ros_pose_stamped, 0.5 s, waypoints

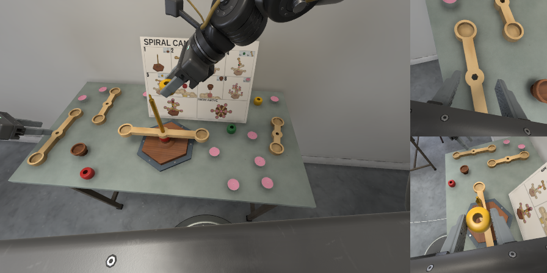R 451 66 1019, 10 70 -71, 99 -14 0, 38. L 512 567 809, 47 -34 -82, -58 -81 0, 58. Base. Head -4 55. Camera 122 -4 1269, 57 -3 -82, -6 -100 0
right_pose: {position: {x: 0.4508, y: 0.0656, z: 1.0195}, orientation: {x: -0.697, y: -0.607, z: -0.288, w: 0.249}}
right_gripper: {position: 0.0385}
left_pose: {position: {x: 0.5117, y: 0.5667, z: 0.8085}, orientation: {x: 0.908, y: -0.290, z: 0.288, w: 0.093}}
left_gripper: {position: 0.0575}
base: {forward: 0.0000, left: 0.0000, turn_left: 0.000}
head: {pan: -0.061, tilt: 0.967}

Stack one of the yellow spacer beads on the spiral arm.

right_pose: {position: {x: 0.4511, y: 0.0659, z: 1.0193}, orientation: {x: -0.697, y: -0.608, z: -0.287, w: 0.249}}
right_gripper: {position: 0.0000}
left_pose: {position: {x: 0.5132, y: 0.5691, z: 0.8030}, orientation: {x: 0.910, y: -0.283, z: 0.288, w: 0.090}}
base: {forward: -0.0001, left: 0.0000, turn_left: 0.000}
head: {pan: -0.058, tilt: 0.966}
